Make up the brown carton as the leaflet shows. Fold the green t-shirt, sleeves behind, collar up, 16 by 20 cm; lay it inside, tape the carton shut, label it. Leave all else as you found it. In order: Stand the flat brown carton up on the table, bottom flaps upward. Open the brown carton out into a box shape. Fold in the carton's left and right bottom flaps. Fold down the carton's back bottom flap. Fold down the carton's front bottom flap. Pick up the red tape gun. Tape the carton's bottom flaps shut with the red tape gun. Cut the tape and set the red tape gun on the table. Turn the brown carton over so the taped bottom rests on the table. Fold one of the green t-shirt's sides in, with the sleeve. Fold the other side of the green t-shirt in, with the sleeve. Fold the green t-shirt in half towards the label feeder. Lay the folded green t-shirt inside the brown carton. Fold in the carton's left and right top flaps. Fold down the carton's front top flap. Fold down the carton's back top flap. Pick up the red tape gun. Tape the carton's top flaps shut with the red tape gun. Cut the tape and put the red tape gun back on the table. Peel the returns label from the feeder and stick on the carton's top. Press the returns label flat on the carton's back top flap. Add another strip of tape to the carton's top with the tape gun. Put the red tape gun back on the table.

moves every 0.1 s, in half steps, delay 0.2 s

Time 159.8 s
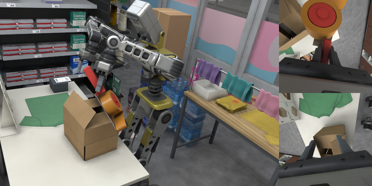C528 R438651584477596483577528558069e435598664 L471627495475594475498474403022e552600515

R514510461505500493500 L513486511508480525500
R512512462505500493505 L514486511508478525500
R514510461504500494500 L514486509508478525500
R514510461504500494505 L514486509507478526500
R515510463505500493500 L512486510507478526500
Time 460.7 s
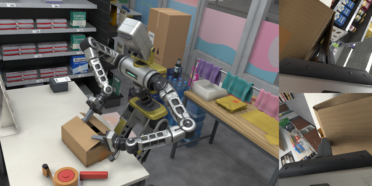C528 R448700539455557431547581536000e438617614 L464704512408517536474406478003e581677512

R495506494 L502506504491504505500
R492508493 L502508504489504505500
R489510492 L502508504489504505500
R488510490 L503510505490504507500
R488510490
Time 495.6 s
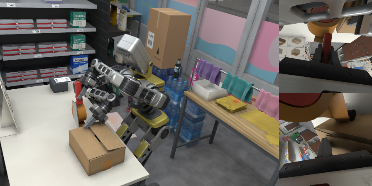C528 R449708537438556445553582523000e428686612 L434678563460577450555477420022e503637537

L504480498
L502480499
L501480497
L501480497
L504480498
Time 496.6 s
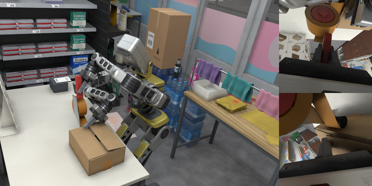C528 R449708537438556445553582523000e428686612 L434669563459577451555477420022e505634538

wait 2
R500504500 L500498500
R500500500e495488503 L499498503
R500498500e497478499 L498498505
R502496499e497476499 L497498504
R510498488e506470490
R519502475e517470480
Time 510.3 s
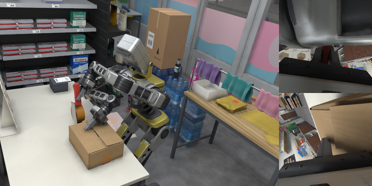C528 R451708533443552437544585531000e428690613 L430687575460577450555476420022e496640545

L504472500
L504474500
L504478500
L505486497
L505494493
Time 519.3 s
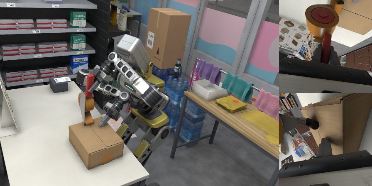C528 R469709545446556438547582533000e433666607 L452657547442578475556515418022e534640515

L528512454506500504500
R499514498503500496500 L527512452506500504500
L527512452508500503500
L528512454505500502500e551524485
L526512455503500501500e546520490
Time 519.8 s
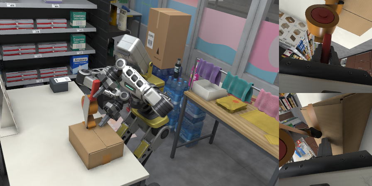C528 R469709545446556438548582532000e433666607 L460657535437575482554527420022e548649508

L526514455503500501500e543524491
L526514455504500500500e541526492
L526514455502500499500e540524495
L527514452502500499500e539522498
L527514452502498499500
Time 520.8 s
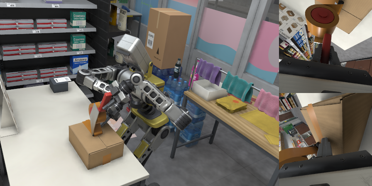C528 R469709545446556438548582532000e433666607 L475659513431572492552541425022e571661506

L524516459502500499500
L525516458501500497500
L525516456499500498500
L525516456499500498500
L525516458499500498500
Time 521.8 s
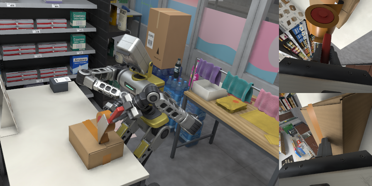C528 R469709545446556438548582532000e433666607 L489661493425566500548554430022e585669510

hold
hold
L506514486495500496500
L512516476499500498500
L516516469501500497500
L514516470499500498500
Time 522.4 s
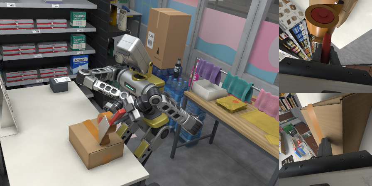C528 R469709545446556438548582532000e433666607 L491661491424565501547555431022e586670511

L516516469502500499500
L519518468504500500500
L520520465505500502500
L520520465506498504500
L518520468506498504500
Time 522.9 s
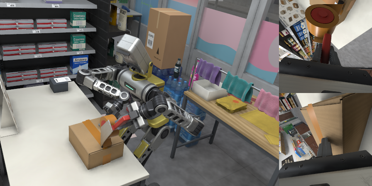C528 R469709545446556438548582532000e433666607 L496663484421561506544562435022e589671512

L517520471506500504500
L517520471506500504500
L517520471506500504500
L514518475508500503500
L512512476511500508500
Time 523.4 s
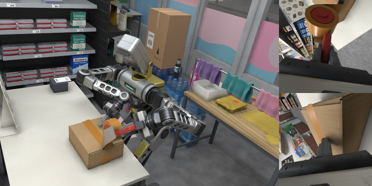C528 R469709545446556438548582532000e433666607 L501667476417555511540571442022e591673514

L513514477514500511500
L511522478514498511500
L511524481514498511500
L513524482514500511500
L512524480514500511500
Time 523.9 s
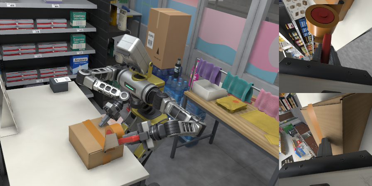C528 R469709545446557438548582532000e433666607 L504673470414549516535579449022e593674514

L511526481514500511500
L508528485514500511500
L507528487514500509500
L506530490514500509500
L505528493514500509500
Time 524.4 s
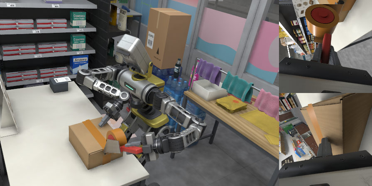C528 R469709545446557438548582532000e433666607 L508681465410538521528587459022e593675514

L501520497510500506500
L496512502506500504500
L495506507
L493506508506502504500
L491506509507502505500
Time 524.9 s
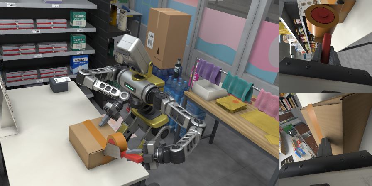C528 R469709545446557438548582532000e433666607 L509687464409534523524590465022e593676515

L490504512510502506500
L492500511
L492498511
hold
hold
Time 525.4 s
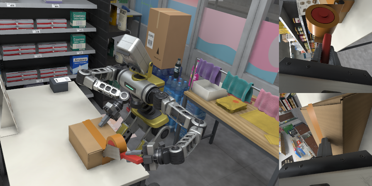C528 R469709545445557438548582532000e433666607 L509688465408533522525591466022e594676515

hold
L491504509
L492510511
L492512511
L491510509
L491510509
L493512508
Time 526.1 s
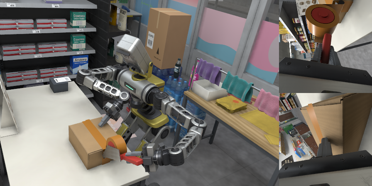C528 R469709545445557438548582532000e433665607 L509691465408533522525591465022e594676515

L494512510
L494510510
L491504509
L491500509
hold
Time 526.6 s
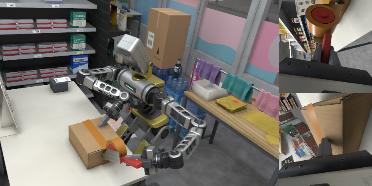C528 R469709545445557438548582532000e433665607 L509694465408533522525591466022e594677515

hold
L495486507501504502500
L497476508495504496500
L499474507492504493500
L499478507487506493500
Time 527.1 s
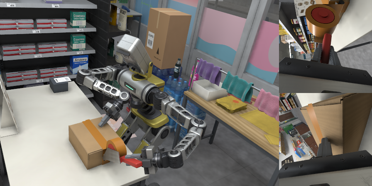C528 R469709545446557438548582532000e433666607 L508692466410536523526589463022e594676515

L497478511488506495500
L496478513488506495500
L498478517487508493500
L498478523487510493500
L497480524486510494500
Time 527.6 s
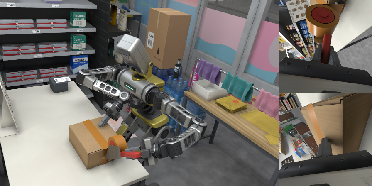C528 R469709545446556438548582532000e433666607 L508687469415547523531580449022e594675515

L499480525486508494500
L505480531488510495500
L510480533488512495500
L508488520
L504496507500502500500
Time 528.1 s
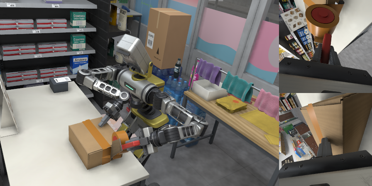C528 R469709545446556438548582532000e433666607 L509681477421557523531569435022e596674517

hold
hold
L500494496498500501500
L501488493495498498500
L501486493494496496500
L499486494492496497500
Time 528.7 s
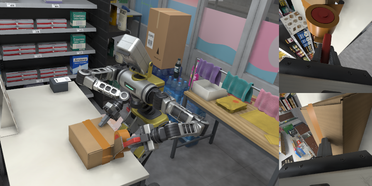C528 R469709545446556438548582532000e433666607 L509680478422558522531567432022e596674517

L499486494492498497500
L501486493494498496500
hold
hold
hold
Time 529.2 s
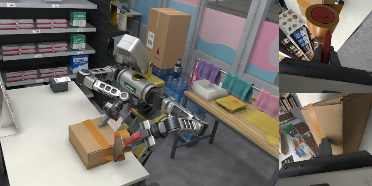C528 R469709545446557438548582532000e433666607 L510677476424563514536559428022e595674516

hold
hold
L500500500
L500500500500500500500
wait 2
L494492492497492499500
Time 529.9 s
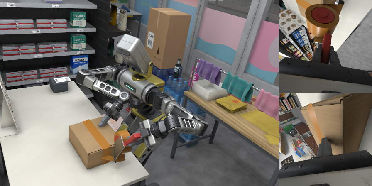C528 R469709545446556438548582532000e433666607 L510677476424564513536558427022e595674516

L490484485494484496500
L486480482491482496500
L486482482491484496500
L485480479490490494500
L482482478489496492500
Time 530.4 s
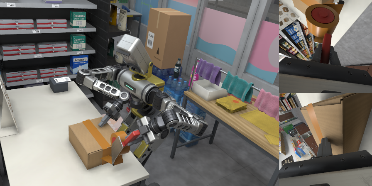C528 R469709545446556438548582532000e433666607 L507674473426568499548551428022e594673515

L487488484
L495496496500500500500
L500498500
hold
L502498499501502502500
L513500507500506500500
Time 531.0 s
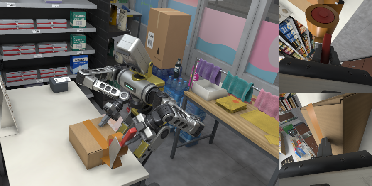C528 R469709545446556438548582532000e433666607 L505671470429571494551545427022e589672512

L523500515500510500500
L528500519500514500500
L529500521501514502500
L529500521501514502500
L528500524501514502500
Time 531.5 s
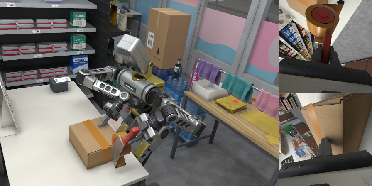C528 R469709545446556438548582532000e433666607 L510671473430571499545544422022e593673514

L527498527501514502500
L528498524500512500500
L516498514
L505500504503502501500
hold
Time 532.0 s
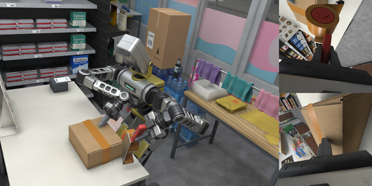C528 R469709545446556438548582532000e433666607 L517671480430571507535543417022e598673518

hold
R502512499 L499496498
R502502499e498496501 L499488498e497490499
R502486499e498480501 L499472498e500474500
R502468499e498466501 L500456500e499460498
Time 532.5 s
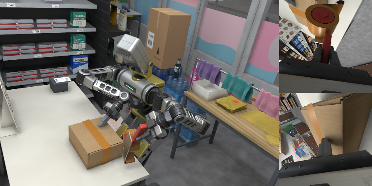C528 R469709545446557438548582532000e433665607 L517671480430571508535543417022e598672518

R500452500e496456502 L501448502e496456497
R500450500e497456504 L501450502e496458497
R500456500e498460501 L500456500e499460498
R499470498e500466500 L500468500e505460504
R500488500e499480498 Le507474505
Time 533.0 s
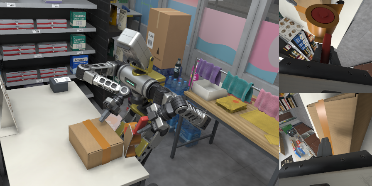C528 R469698544447558438549581534000e433654607 L517659480430571508535543417022e597661517

hold
hold
R500498500
hold
L502498499500502500500
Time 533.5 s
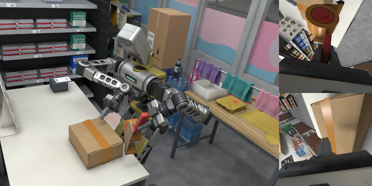C528 R469696544447558438549581534000e433651607 L517657480430571508535543417022e598658518

L504504494498508492500
L505512488495514482500
L505516484494516479500
L507516483494516479500
L510514484494516479500
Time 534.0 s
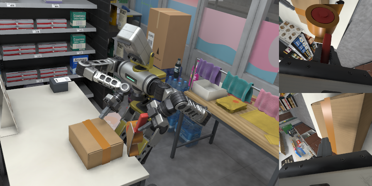C528 R469696544447558438549581534000e433651607 L518659478438578511532537413022e592658514

R500500500 L507514483494516479500
L507516483494516479500
L507516483494516479500
L509514482494518479500
L509514482494518479500e474486493
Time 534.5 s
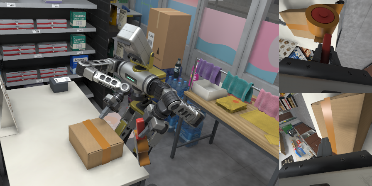C528 R469696544447558438549581534000e433651607 L520664473458590513524524406022e582656509

L507514483492516480500e482474496
L509514482492516480500e486468498
L509514482494516479500e480470497
L509512482494516479500e479476498
L509512482493516477500e479476499
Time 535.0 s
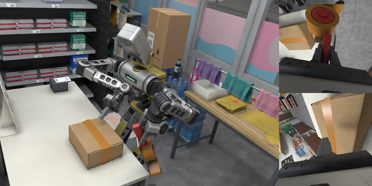C528 R469696544447558438549581534000e433651607 L523668467479597510512513402022e576650507

L509512482493516477500e479478499
L509510482493516477500e476482497
L508512480493518477500e477484498
L508512480494518476500
L508510480493516477500
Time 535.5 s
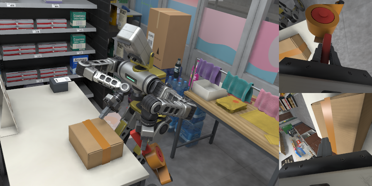C528 R469695544447558438549581534000e433651607 L525672462502600504497504400022e571645507

L508510480493516477500
L508512480493516477500e480484501
L508512480493516477500
L508508480492516475500
L508508480492516475500
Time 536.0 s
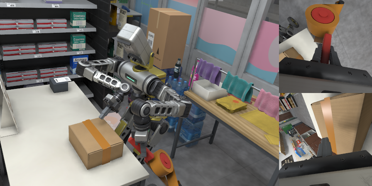C528 R469696544447558438549581534000e433651607 L527676456523597495481500402022e565642506

L508510480493518477500
L508510480493518477500
L507510478492516475500
L505508479490516476500
L505508479490516476500
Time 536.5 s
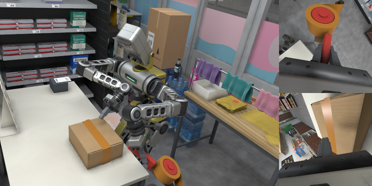C528 R469696544447558438549581534000e433651607 L530680450541589483465498406022e561642506

L505508479493516477500
L506506481493516477500
L503502489494510485500
hold
L500498500498500496500
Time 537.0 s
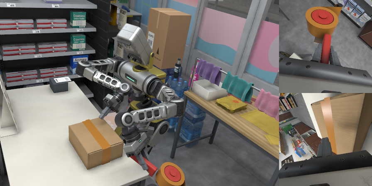C528 R469696544447558438549581534000e433651607 L531683445554578469450500413022e559643505

hold
L498496501498500496500
L499496503
B500500494
L501496502498500496500 B500500485
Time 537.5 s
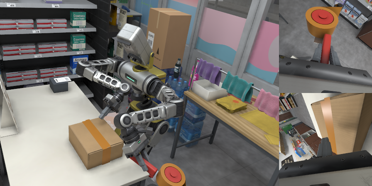C528 R469696544447558438549581534000e433651607 L531683444555577468450500413022e558643505

L498496501 B500500473
B500500462
R498500501 L496496500 B500500453
B500500445
R499500503 L498496501498500496500 B500500437
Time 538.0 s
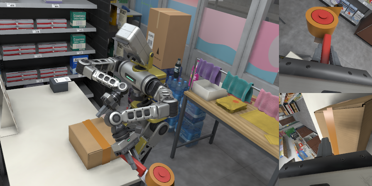C528 R461696550441558444552581529000e431651618 L513683445552577463442500418022e544643502

R499500503 B500500431
L499498503 B500500427
B500500424
B500500423
B500500423
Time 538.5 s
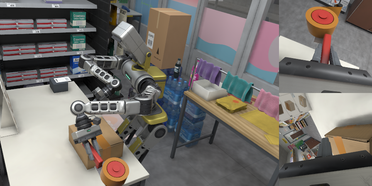C528 R443696570429558461557581515000e432651644 L467683455541577451423500436022e509643502

B500500426
B500500429
B500500434
B500500441
L502496499 B500500450
